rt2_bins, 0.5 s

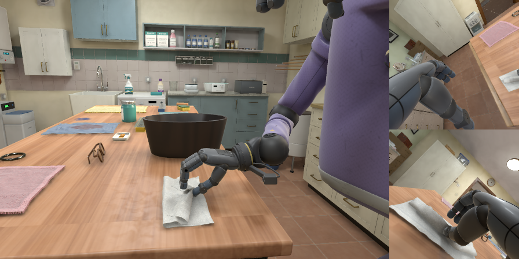R 460 -264 35, 62 -18 -77, 74 -19 64, 19, tips 17 22 106, 26 57 107, 7 57 107. L 410 -49 355, 0 0 -100, -100 0 0, 83, tips 17 11 104, 26 -92 107, 7 -92 107. Camera 647 181 274, -39 -89 -23, -92 40 2

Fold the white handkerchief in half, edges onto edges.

0 128 128 128 128 128 128 131 128 128 128 128 129 128 128 129 127 128 128 128 128 128 128 0 128 128 128 128 128 128 128 128 128
